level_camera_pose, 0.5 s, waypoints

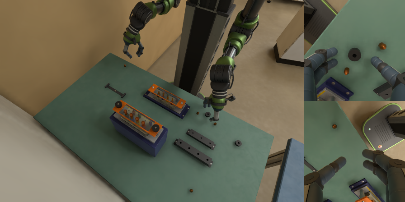R -114 636 716, 0 100 0, 90 0 43, 30, tips 0 -24 146, 12 23 147, -12 23 147. L 284 725 380, 0 100 3, 10 3 -99, 61, tips 0 40 145, 12 -39 147, -12 -39 147. Base. Camera 763, -1 85 53, 100 2 0
R472659429500600500590500543030t500500500i500500500m500500500 L571681345500600503510503401061t500500500i500500500m500500500 B500500500

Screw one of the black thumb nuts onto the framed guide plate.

Rt500499500m500501500 L571684345500600503510503401044t500489499i500510499m500510499
